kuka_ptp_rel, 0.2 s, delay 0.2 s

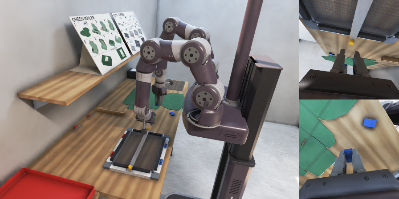R joints 17 26 38 112 -2 4 -71, 331 -273 77, 0 0 -100, -82 57 0, 20. L joints -13 25 58 94 -82 -42 6, 333 -23 78, -1 -67 -74, 100 0 -1, 25. Torso joints 821. Base. Camera 113 899 681, 21 -87 -44, -97 -25 4

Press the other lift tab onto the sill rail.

R: PTP_REL {A1 0.56, A2 0.22, A3 -0.20, A4 0.12, A5 1.77, A6 -0.15, A7 -2.32}
R: GRIP(0.3)
L: PTP_REL {A1 -0.54, A2 -0.22, A3 0.12, A4 0.05, A5 0.52, A6 0.19, A7 0.01}
SET_base({forward -2.9, left -15.9, turn_left 0.01})
